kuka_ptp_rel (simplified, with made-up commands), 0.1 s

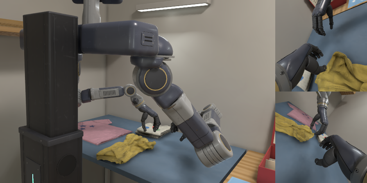R joints 43 44 -66 76 90 -62 -63, 535 -70 96, 11 36 -93, 28 88 37, 50, tips 15 14 124, 21 80 126, 4 80 125, -12 80 121, -28 82 109. L joints 44 56 -82 91 60 -60 -7, 518 87 92, 0 -1 -100, -66 75 -1, 36, tips 14 -22 124, 21 -72 125, 4 -73 125, -13 -73 122, -27 -75 109. Torso joints 582. Base. Camera -479 -601 484, 78 61 -16, 62 -78 4

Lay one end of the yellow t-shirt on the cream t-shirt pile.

R: GRIP(50.8)
L: PTP_REL {A1 -0.08, A2 -0.79, A3 -0.20, A4 0.61, A5 -3.57, A6 -0.49, A7 4.61}
L: GRIP(36.0)
